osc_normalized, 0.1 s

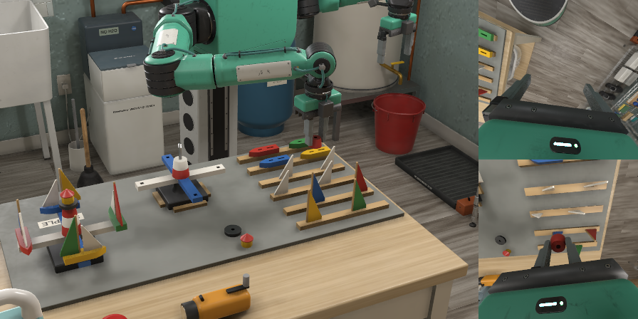R 637 -218 1030, 0 1 -100, 15 99 1, 30. L 470 262 1094, 0 1 -100, 0 100 1, 110. Base. Camera 1748 -1349 1833, -68 55 -48, 62 78 1

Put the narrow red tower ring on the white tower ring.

[-0.096, -0.121, 0.023, 0.000, 0.000, 0.000, 0.64, 0.000, 0.000, 0.000, 0.000, 0.000, 0.000, -1.00, 0.000, 0.000, 0.000]
